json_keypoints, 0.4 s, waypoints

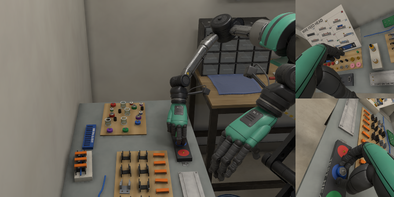R 400 -299 36, 0 0 -100, 53 85 0, 24, tips 15 26 124, 24 65 126, 7 64 126, -10 43 56, -22 42 51. L 564 192 322, 0 0 -100, -100 0 0, 96, tips 15 12 123, 21 -106 124, 4 -106 125, -13 -107 122, -28 -104 102. Base. Camera 1029 693 827, -39 -79 -47, -90 44 0
{"right": {"points": [399.8, -299.0, 155.6, 388.7, -317.8, 35.6, 412.0, -280.6, 35.6], "thumb": [15.1, 25.8, 124.3], "index": [24.0, 65.4, 126.1], "middle": [6.8, 64.1, 126.0], "ring": [-10.3, 42.9, 55.7], "little": [-22.1, 42.1, 50.7]}, "left": {"points": [564.4, 191.8, 441.6, 506.2, 191.5, 321.6, 622.2, 191.5, 321.5], "thumb": [15.1, 12.0, 123.1], "index": [21.1, -105.7, 124.2], "middle": [4.0, -106.2, 125.3], "ring": [-12.5, -106.9, 121.5], "little": [-28.1, -104.4, 102.2]}, "base": [0.0, 0.0, 0.000]}

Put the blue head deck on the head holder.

{"right": {"points": [400.9, -298.9, 155.4, 408.6, -322.9, 35.4, 394.2, -274.8, 35.4], "thumb": [15.1, 24.8, 124.3], "index": [24.0, 69.4, 125.1], "middle": [6.7, 69.9, 125.6], "ring": [-10.3, 40.9, 61.7], "little": [-21.0, 38.8, 56.6]}, "left": {"points": [564.6, 191.8, 441.4, 506.4, 191.6, 321.5, 622.4, 191.5, 321.3]}, "base": [0.1, 0.0, 0.000]}
